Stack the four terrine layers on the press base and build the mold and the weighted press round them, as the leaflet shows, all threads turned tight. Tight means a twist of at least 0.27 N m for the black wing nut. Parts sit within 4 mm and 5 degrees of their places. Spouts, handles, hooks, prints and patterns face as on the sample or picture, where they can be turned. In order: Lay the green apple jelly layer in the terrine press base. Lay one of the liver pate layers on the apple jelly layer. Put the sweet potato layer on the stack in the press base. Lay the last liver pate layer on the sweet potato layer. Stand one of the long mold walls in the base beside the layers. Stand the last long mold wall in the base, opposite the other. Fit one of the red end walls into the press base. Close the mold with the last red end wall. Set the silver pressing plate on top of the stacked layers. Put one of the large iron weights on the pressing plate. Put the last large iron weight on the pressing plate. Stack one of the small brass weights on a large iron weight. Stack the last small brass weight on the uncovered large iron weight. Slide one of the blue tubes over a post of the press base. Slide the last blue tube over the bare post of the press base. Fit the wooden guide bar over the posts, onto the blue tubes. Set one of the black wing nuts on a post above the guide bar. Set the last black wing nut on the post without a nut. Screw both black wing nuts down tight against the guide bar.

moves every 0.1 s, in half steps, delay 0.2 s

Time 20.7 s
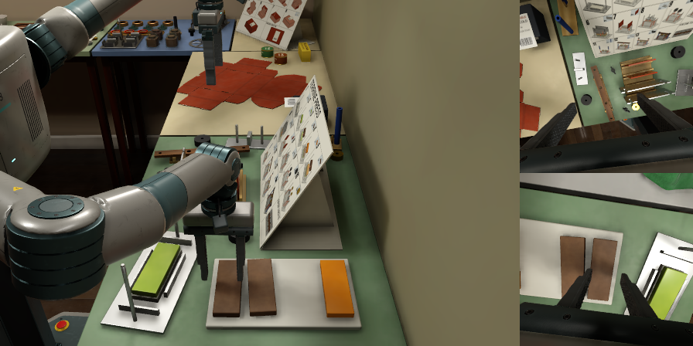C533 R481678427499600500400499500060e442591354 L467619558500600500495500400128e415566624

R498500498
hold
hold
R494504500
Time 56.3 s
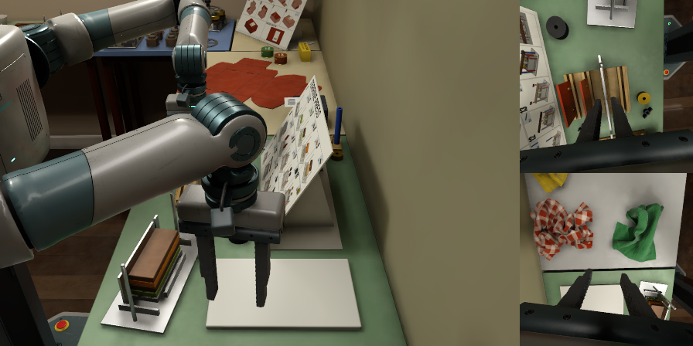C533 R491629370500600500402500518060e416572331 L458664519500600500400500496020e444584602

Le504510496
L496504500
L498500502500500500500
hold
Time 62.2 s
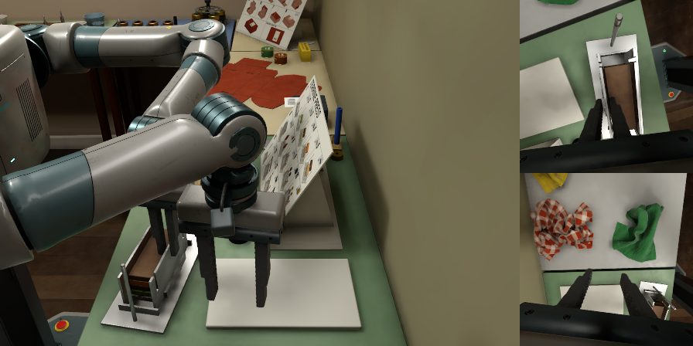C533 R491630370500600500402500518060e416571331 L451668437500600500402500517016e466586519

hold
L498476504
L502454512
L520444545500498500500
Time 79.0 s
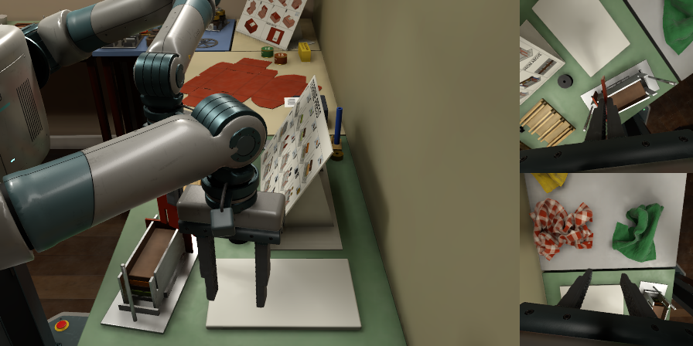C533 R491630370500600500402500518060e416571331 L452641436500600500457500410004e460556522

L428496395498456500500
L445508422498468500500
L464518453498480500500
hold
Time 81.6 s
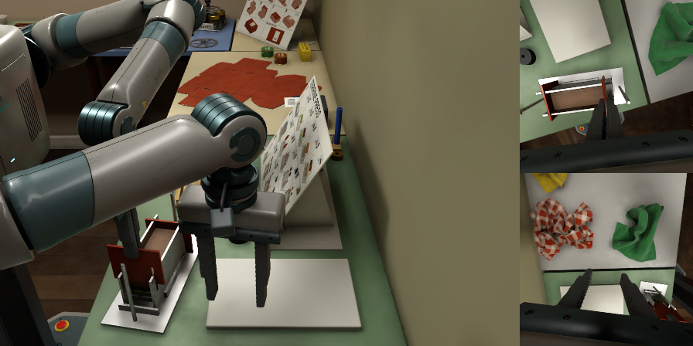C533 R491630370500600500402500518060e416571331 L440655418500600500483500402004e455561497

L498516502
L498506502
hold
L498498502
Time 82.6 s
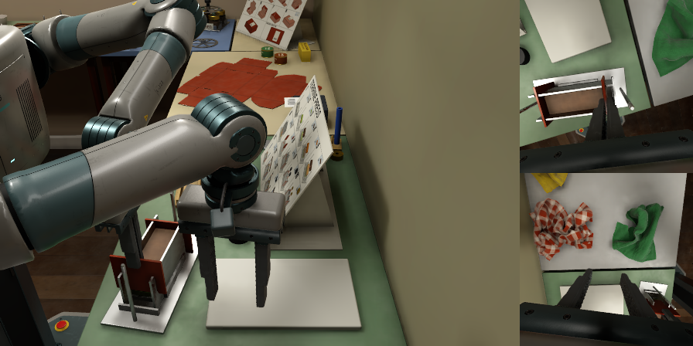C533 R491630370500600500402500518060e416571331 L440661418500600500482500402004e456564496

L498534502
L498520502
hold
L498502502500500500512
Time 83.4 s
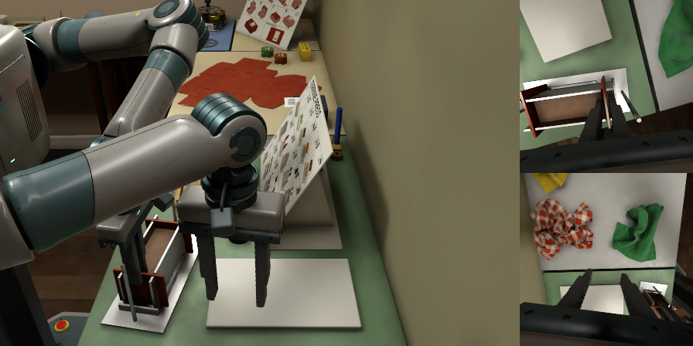C533 R491630370500600500402500518060e416571331 L440668418500600500482500402016e456568495

hold
hold
L498476504
L504456512500502500500
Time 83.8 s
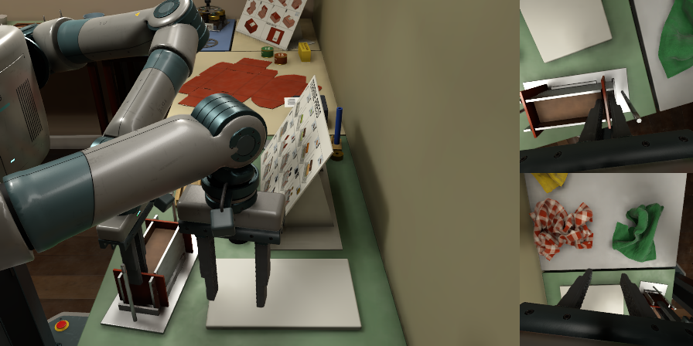C533 R491630370500600500402500518060e416571331 L440668418500600500482500402016e456569495

L527444535500510500500e510470546
L553446564500520500500e519472575
L570454589500528500500e526478601
L572464605500530500510e529490613
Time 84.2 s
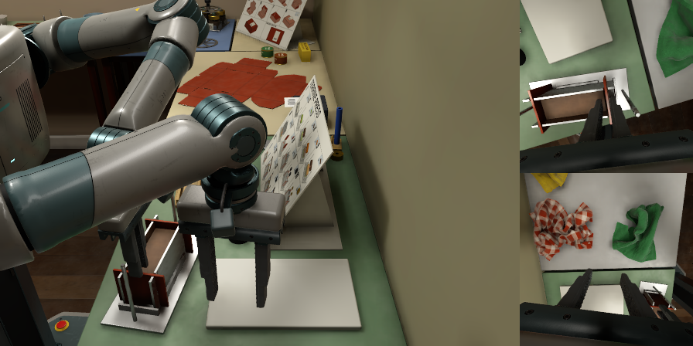C533 R491630370500600500402500518060e416571331 L444661422500600500478500403016e458564501

L563476610500530500500e525498613
L551486610500532500500e521502611
L539496616500534500500e515506613
L533502625500534500500e511508622
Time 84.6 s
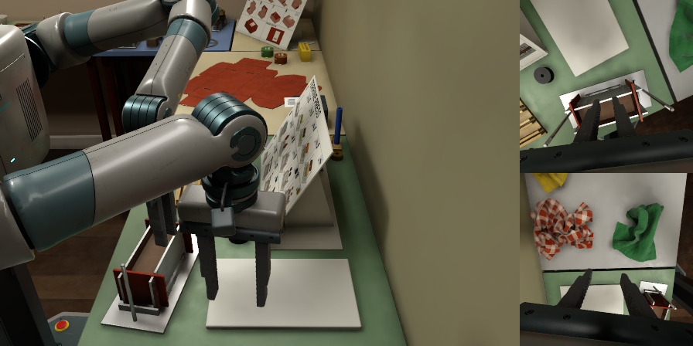C533 R491630370500600500402500518060e416571331 L455656440500600500460500408026e462562521

L530508633502534500500e505510628
L528508637502534500500e499512628
L526508637502534500500e491514628
L528508635500534500500e483514631
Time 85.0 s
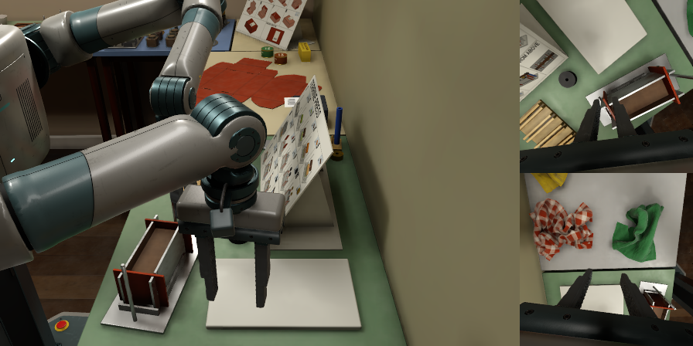C533 R491630370500600500402500518060e416571331 L461657462500600500442500418026e463563543

L528508635500534500500
L528508635500532500500
L526508637502532500500
L526510637502532500500
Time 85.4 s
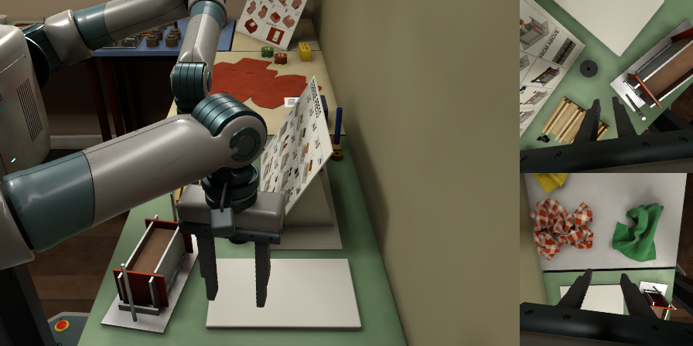C533 R491630370500600500402500518060e416572331 L466659485500600499427499432026e459565567

L528508635502534500500e453518614
L530508635502534500500e447518612
L528508635502534500500e442518604
L528508635500534500500e438522601
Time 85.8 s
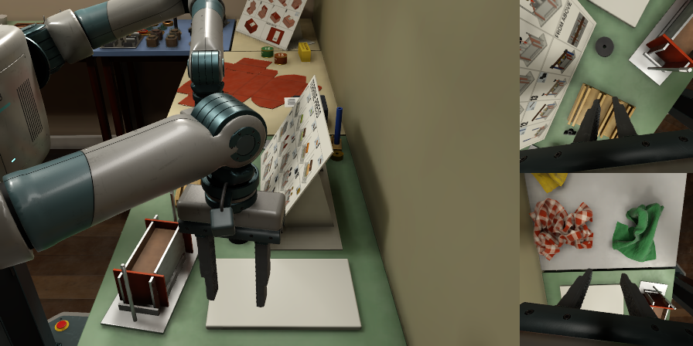C533 R491629370500600500402500518060e416572331 L471660508500600499415500448026e451569588

L528508635500534500500e436524595
L528508635500534500500e434524589
L528510635502534498500e433526581
L528510635502534498500e435522571
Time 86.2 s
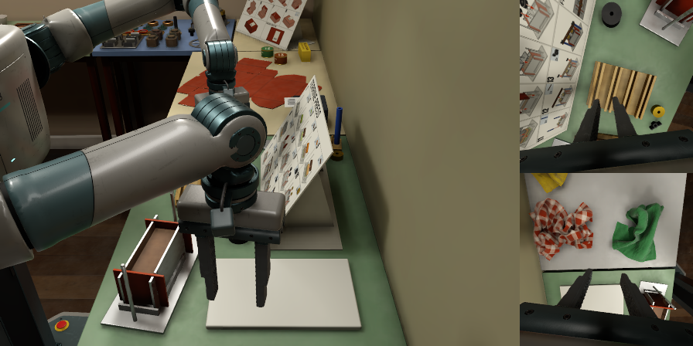C533 R491629370500600500402500518060e416571331 L476662531499600499406499466026e439573605

L528508635502532498500
L528508635502532500500
L528508633500534500500
L528508633500534500500
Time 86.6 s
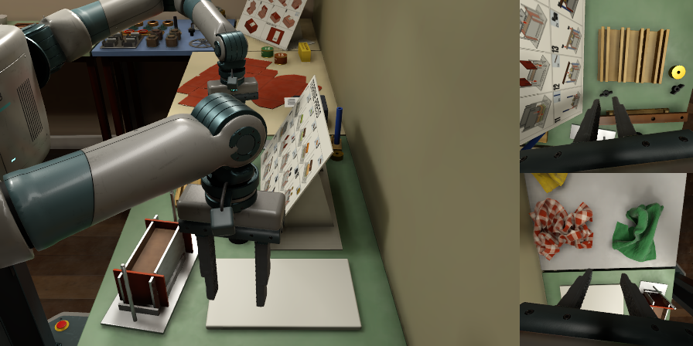C533 R491630370500600500402500518060e416572331 L481664552500600499402500482026e427577618

L528508633500534500500e453518536
L525510625502532498500e459514530
L518516593502524498500e477512517
L510522558502514498500
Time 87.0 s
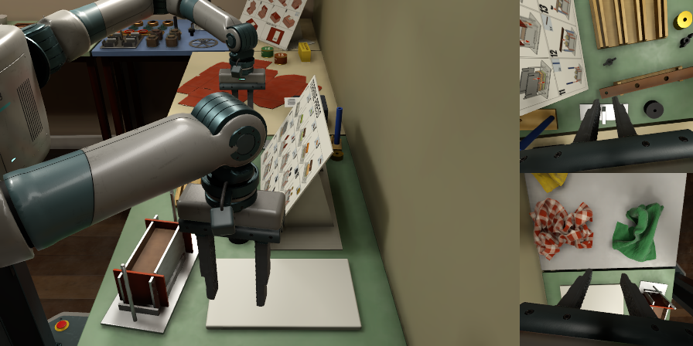C533 R491629370500600500402500518060e416572331 L486665575499600499400499502026e418581625

L505520524
hold
hold
L498498500
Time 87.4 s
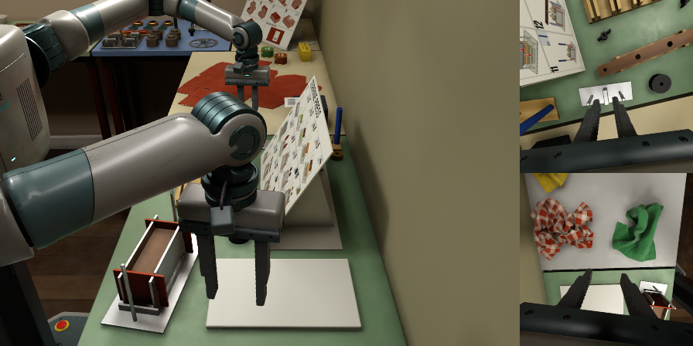C533 R491629370500600500402500518060e416572331 L488669585500600499401500511026e416583627

hold
L496502500
L498522500
L498546500
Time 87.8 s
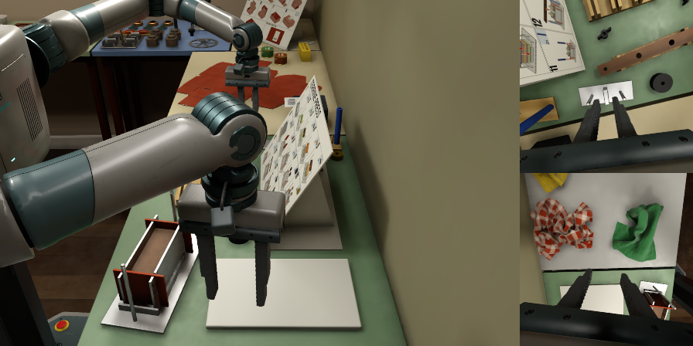C533 R491629370500600500402500518060e416572331 L488670585500600500401500511026e416583627

L498566500
L498568498
L498552498
L498530500
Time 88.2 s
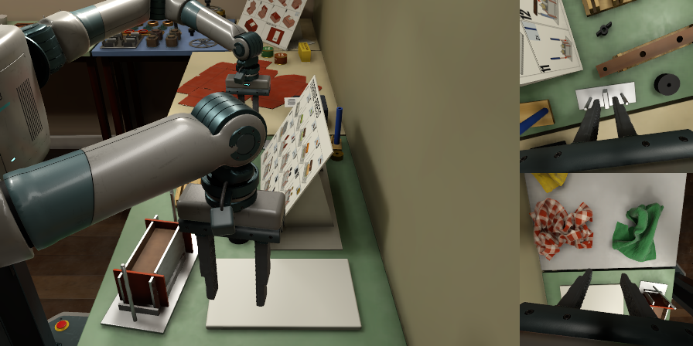C533 R491629370500600500402500518060e416572331 L488680585500600500401500511026e418586626

hold
hold
hold
L498498498500502500481
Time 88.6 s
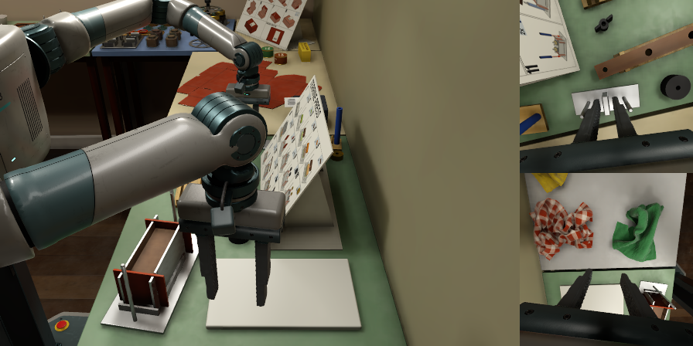C533 R491629370500600500402500518060e416572331 L488683585500600500401500511026e418588626

hold
hold
L498498500
hold
L498498500500500500504
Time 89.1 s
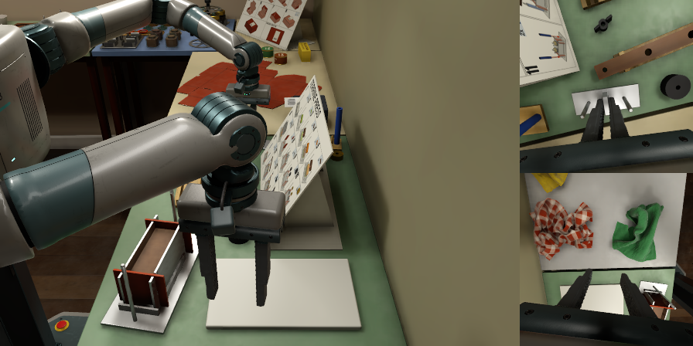C533 R491629370500600500402500518060e416572331 L488683585500600500401500512011e418588626

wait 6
L498498498
hold
hold
L498476498e502486498
L496450498e500476498
L496416488500508500500
L489402474500518500500
L482412443500528500500
L470434411500534500500
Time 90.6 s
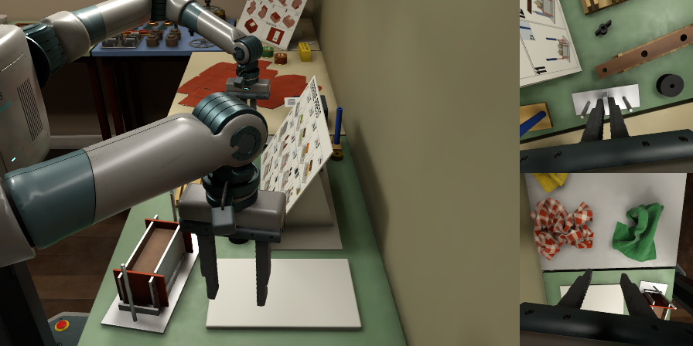C533 R491629370500600500402500518060e416572331 L488672583500600500401500516011e417583626

L463454387500536500500e537468470
L461460376500538500500
L459460372500538502500
L457460370500536502500
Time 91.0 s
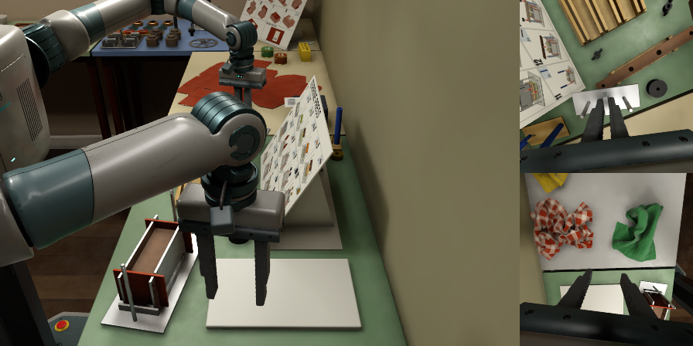C533 R491629370500600500402500518060e416572331 L483663566500600500407500536011e421578623

L457460372500536500500
L457460372498536500500e561466437
L459460372498536500500e563464431
L459460372498536502500e565462423
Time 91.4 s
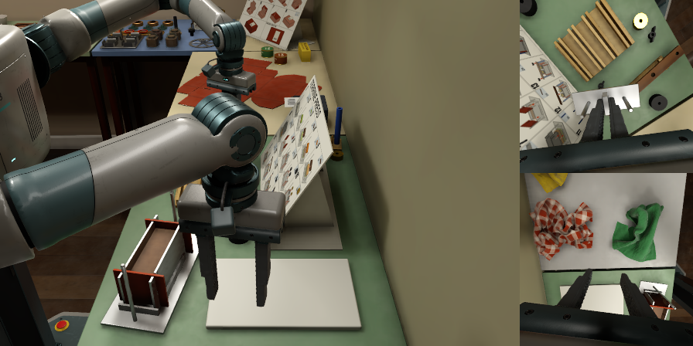C533 R491630370500600500402500518060e416572331 L476656544500600501417500555011e431573614

L459462372498538500500e565462415
L459462372498538500500
L457460372500538500500
L457460374500536500500
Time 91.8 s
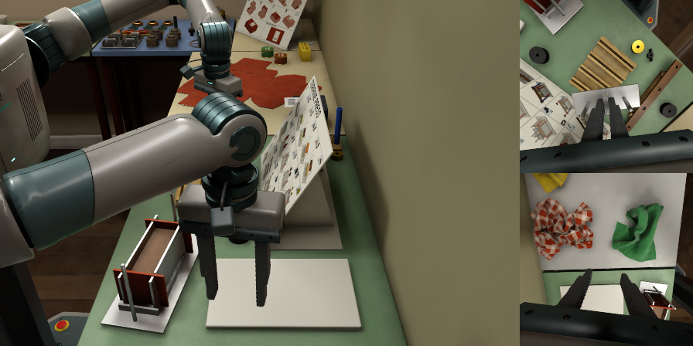C533 R491630370500600500402500518060e416571331 L470651524500600500429500570011e442566600

L457460374500536500500e555468390
L459462374498536500500e549468388
L459462372498536502500e545468382
L459462372498536502500e539472380
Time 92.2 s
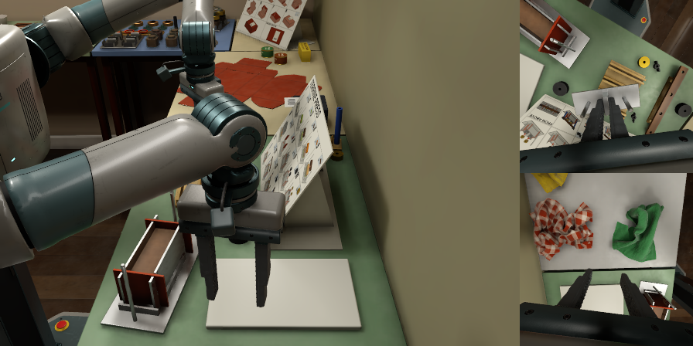C533 R491630370500600500402500518060e416572331 L462643499500600501448499586011e451560582

L459462374498536500500e533474377
L457462376498536500500e527480377
L459462378498538500500e521482379
L459468382498540500500e515488379
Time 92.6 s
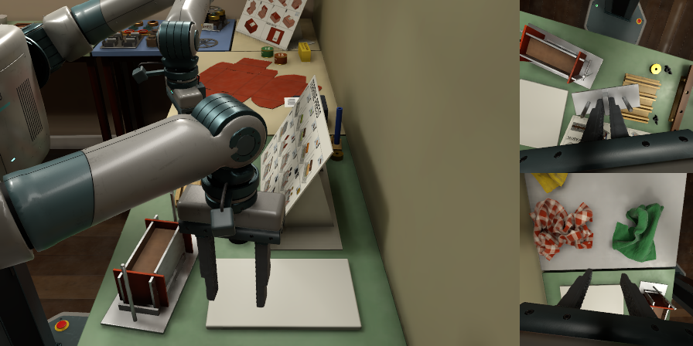C533 R491630370500600500402500518060e416571331 L456638480500600501465499594011e457554560

L461484386498538500500e513498381
L461504388498534500500e513512381
L463534389498532500500e513530381
L466558395498534500500e513546383
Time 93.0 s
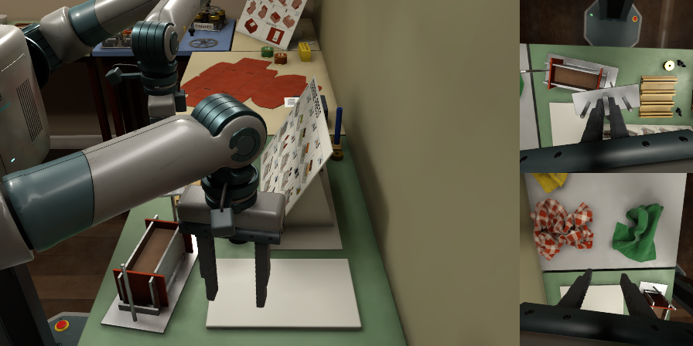C533 R491630370500600500402500518060e416571331 L450634459499600501488499599011e460553539

L470580411498536500500e514562397
L475592433498534498500e513568417
L484588461498526498500e512562447
L491572484498516500500
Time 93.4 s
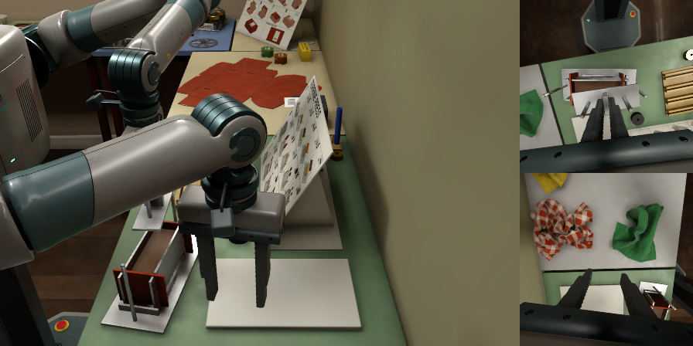C533 R491630370500600500402500518060e416571331 L444644441499600501508499600011e462561521

L498542498
hold
hold
hold
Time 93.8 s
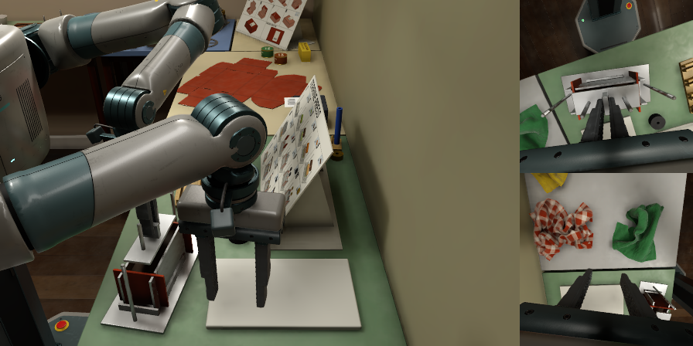C533 R491630370500600500402500518060e416571331 L443656438499600500518500598011e463568518

hold
hold
L498498504
L498498506
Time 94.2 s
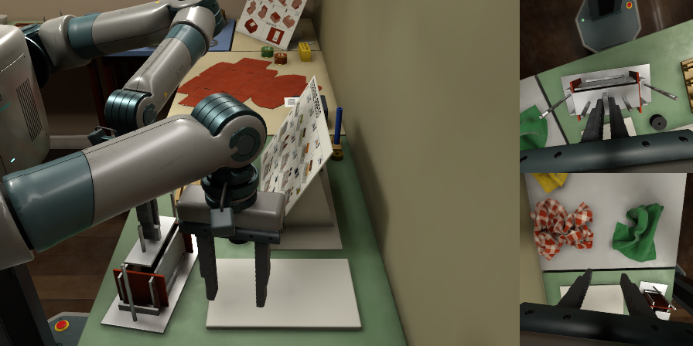C533 R491630370500600500402500518060e416571331 L443656438499600500518500598011e463568518

hold
hold
hold
L498502504
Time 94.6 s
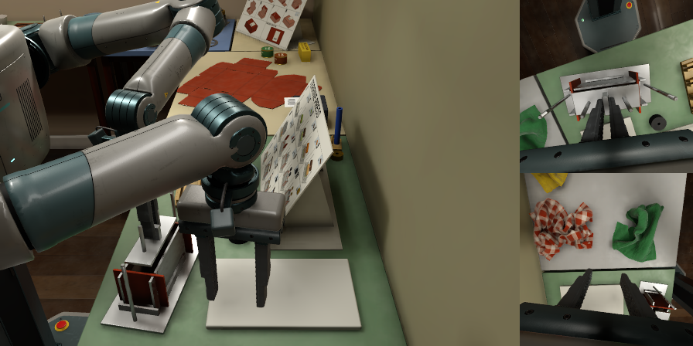C533 R491630370500600500402500518060e416571331 L443656438499600500518500598011e463568518

L498506504500500498500
L498516504
L498524502
L498520502
hold
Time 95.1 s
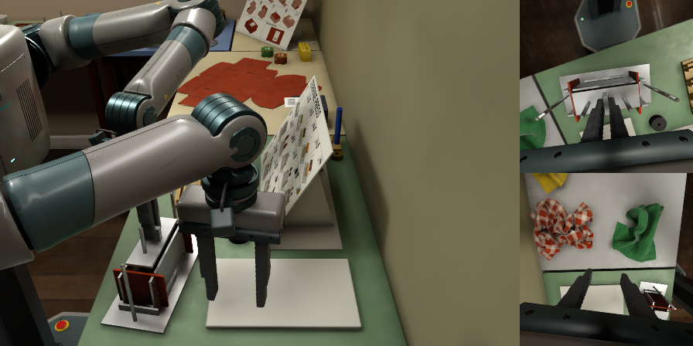C533 R491630370500600500402500518060e416571331 L443659438500600500517500598011e464569518

hold
hold
L496506502
L498514502
L498516502
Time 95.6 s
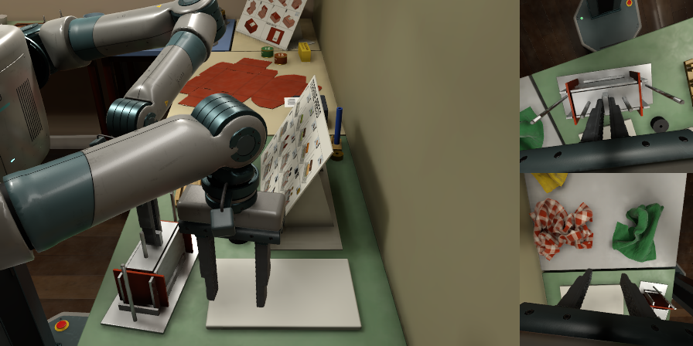C533 R491630370500600500402500518060e416571331 L443661438500600500517500598011e464571518

L498512502
L498506502
L498504502500500500513
L498500502
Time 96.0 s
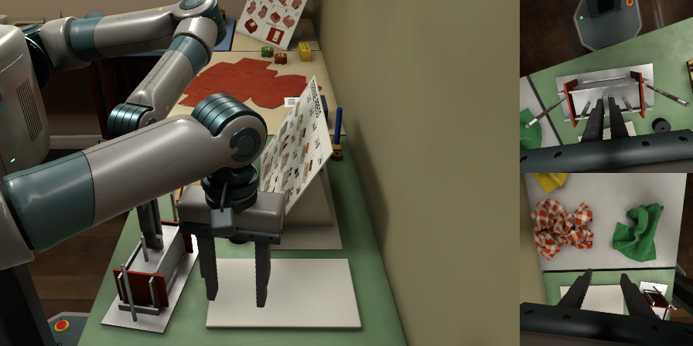C533 R491630370500600500402500518060e416571331 L443664438500600500517500598011e464572517

hold
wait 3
L498476502
L498450502e494470504
L498414504e488446510
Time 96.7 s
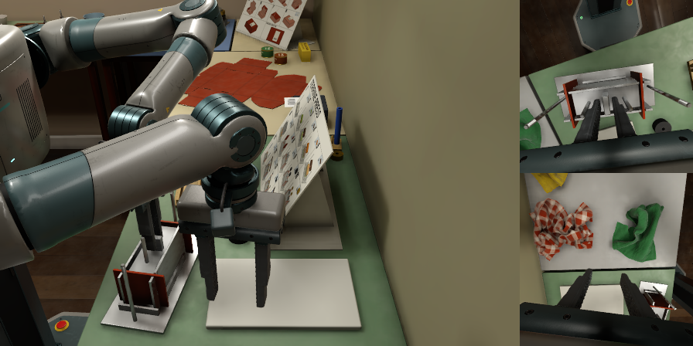C533 R491630370500600500402500518060e416571331 L443663438500600500517500598024e464572517

L496390512e487436523
L500388540e488436549
L501404572e491444578
L502440606500498500500
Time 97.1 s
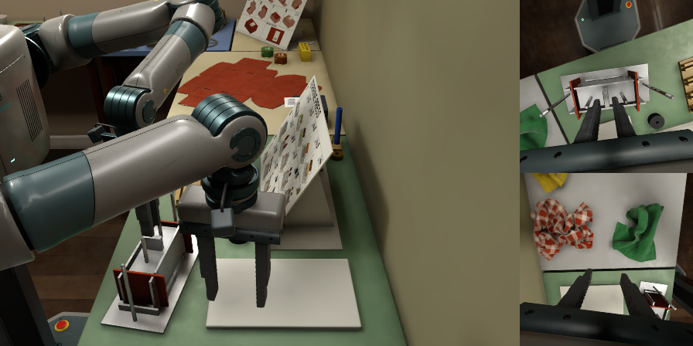C533 R491630370500600500402500518060e416571331 L444647440500600500517500598024e462562521

L503472626500496500540
L504502636
L504520636502496502500e495516630
L504532634502496502500e491524628
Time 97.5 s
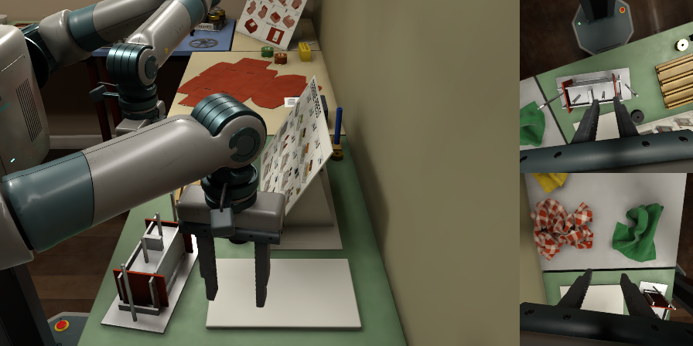C533 R491630370500600500402500518060e416571331 L444640459501600499516501599064e461557542

L504536634e483526629
L504538634502496500500e477532633
L504538634e469534633
L504538634500496500500e460538634
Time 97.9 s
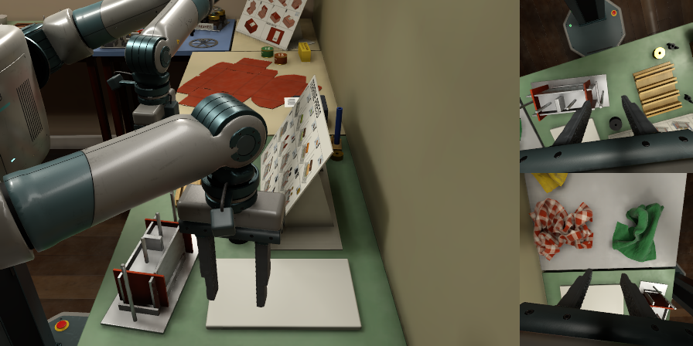C533 R491630370500600500402500518060e416572331 L446646482500600500514500599064e459561564

L504538634
L504538634
L504538634502496500500
L503538632
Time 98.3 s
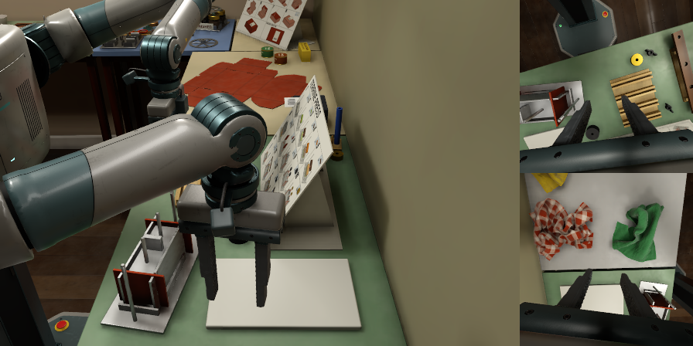C533 R491630370500600500402500518060e416571331 L447653505500600499512501599064e450568589

L503538632502496500500e413540620
L503538632e403538616
L504536634502496500500
L504538634
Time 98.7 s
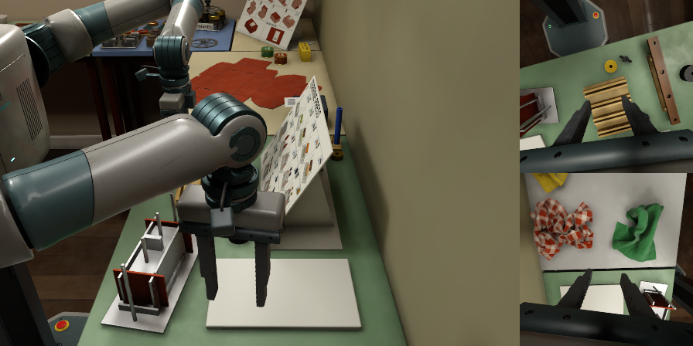C533 R491630370500600500402500518060e416572331 L448659525500600500510501599064e436576610

L503538632502496500500
L503538632
L503538632500496498500
L503538632e386534559
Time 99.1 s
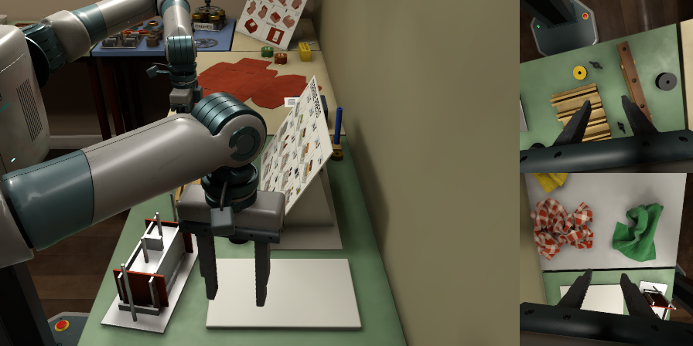C533 R491629370500600500402500518060e416572331 L449665548499600500508500600064e416584627

L503538632502496498500
L505536630502496500500
L505538624502496500500
L504538596
